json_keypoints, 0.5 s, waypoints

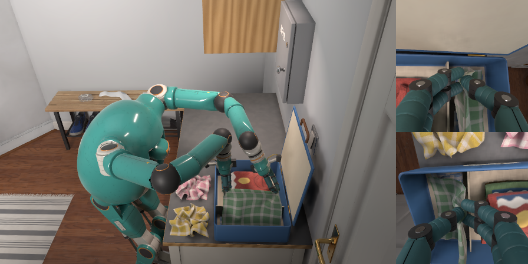R 484 -109 171, 10 -8 -99, -23 97 -10, 0, tips 0 -5 146, 12 7 147, -12 7 148. L 669 -64 164, 51 -12 -85, 16 -96 23, 0, tips 0 7 146, 12 -5 148, -12 -5 147. Base. Camera 713 -1084 1187, -26 76 -59, 95 29 -4
{"right": {"points": [472.3, -99.7, 290.5, 486.2, -118.7, 172.4, 481.6, -99.3, 170.5], "thumb": [0.0, -4.9, 146.4], "index": [11.5, 6.9, 147.3], "middle": [-11.5, 6.7, 147.7]}, "left": {"points": [607.9, -48.7, 266.7, 670.4, -73.1, 166.7, 667.2, -53.9, 162.0], "thumb": [0.0, 6.7, 145.9], "index": [11.5, -5.0, 147.5], "middle": [-11.5, -4.8, 147.0]}, "base": [0.0, 0.0, 0.000]}

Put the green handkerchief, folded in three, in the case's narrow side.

{"right": {"points": [479.3, -126.4, 226.2, 500.2, -173.6, 117.4, 496.0, -155.3, 110.5], "thumb": [0.0, 12.9, 137.3], "index": [11.5, -7.2, 141.2], "middle": [-11.5, -7.4, 141.3]}, "left": {"points": [620.9, -84.5, 203.1, 685.4, -129.0, 111.6, 683.3, -110.5, 103.4], "thumb": [0.0, -10.0, 136.9], "index": [11.5, 8.4, 141.2], "middle": [-11.5, 8.5, 140.8]}, "base": [-0.1, -0.1, 0.000]}
